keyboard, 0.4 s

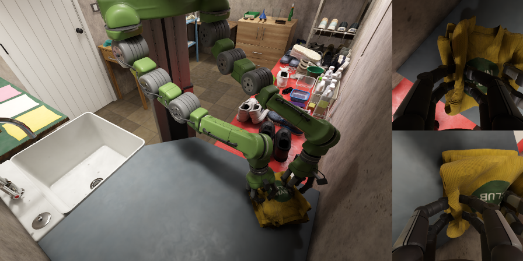R 220 679 341, 22 96 -15, 96 -19 23, 1, tips 19 -10 144, 18 7 143, -18 10 144, -18 -7 143. L 339 678 364, -15 96 -22, -97 -19 -15, 1, tips 18 11 144, 18 -6 143, -18 -7 143, -18 10 144. Base. Camera 1621, -3 69 72, 100 5 0

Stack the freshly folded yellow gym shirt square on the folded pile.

R> a5 r2 s1 j2 x1 thumb -1 -3 3 index 0 4 3 middle 0 3 3 ring 0 -3 4 L> d4 r3 e1 l2 x1 thumb 0 2 1 index 0 -3 3 middle 0 -3 3 ring 0 3 3
